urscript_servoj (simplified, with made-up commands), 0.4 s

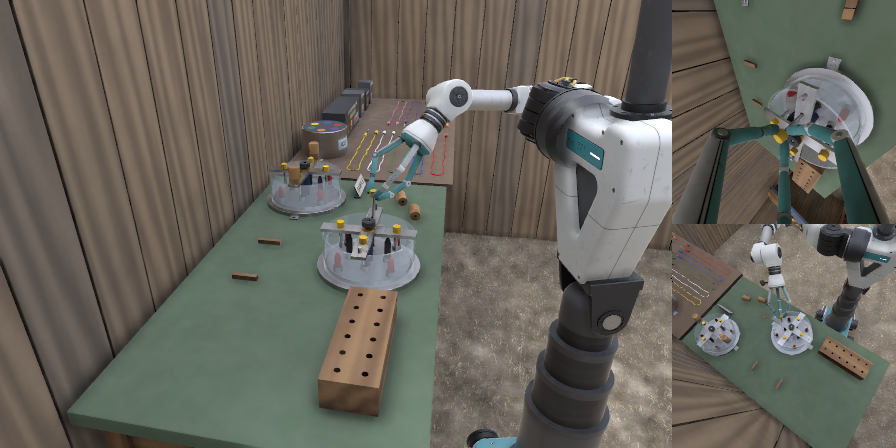R joints 108 127 -103 138 -81 50 39, 373 -330 160, 65 35 -68, -70 61 -36, 15, tips 0 -15 199, 10 6 198, -13 8 199. Torso joints 303. Base. Camera 489 738 625, -2 -89 -45, -100 3 -2
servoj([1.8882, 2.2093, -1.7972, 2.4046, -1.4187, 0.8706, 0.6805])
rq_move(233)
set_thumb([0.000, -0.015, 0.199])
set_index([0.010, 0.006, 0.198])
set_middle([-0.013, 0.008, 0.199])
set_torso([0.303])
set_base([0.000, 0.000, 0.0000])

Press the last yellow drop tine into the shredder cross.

servoj([1.9148, 2.2131, -1.8332, 2.4008, -1.4378, 0.8773, 0.6774])
rq_move(255)
set_thumb([0.000, -0.011, 0.199])
set_index([0.009, 0.005, 0.197])
set_middle([-0.009, 0.003, 0.197])
set_torso([0.305])
set_base([0.000, 0.000, 0.0001])
